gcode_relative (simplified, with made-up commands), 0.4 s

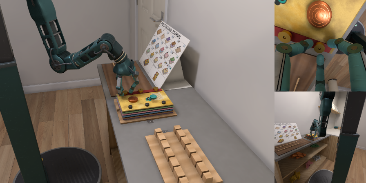R 350 -252 77, 0 1 -100, -92 40 0, 36, tips 0 -26 153, 23 13 153, -23 13 153. Base. Camera -73 -1148 630, 42 76 -49, 88 -48 0

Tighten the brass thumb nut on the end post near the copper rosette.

G91 G1 X-31.6 Y-15.8 Z44.5 A-0.1 B-0.1 C-4.5 S52.7
M100 (thumb) 0.0 -7.9 0.0
M100 (index) 6.9 3.7 0.0
M100 (middle) -8.2 3.8 0.1
